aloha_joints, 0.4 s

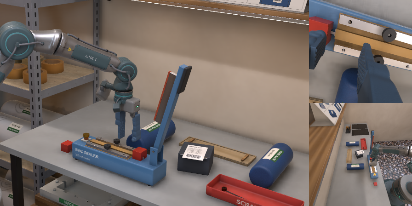R joints 51 28 86 0 66 -36, 398 -456 140, 0 0 -100, 26 97 0, 51. Torso joints 19. Base. Camera -1102 -1032 854, 90 28 -34, 31 -95 4
[0.893, 0.487, 1.500, 0.002, 1.155, -0.634, 0.56, 0.019, 0.000, 0.000, 0.000]

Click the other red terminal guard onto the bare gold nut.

[0.729, 0.357, 1.710, 0.006, 1.079, -0.472, 0.56, 0.019, 0.000, 0.000, 0.000]
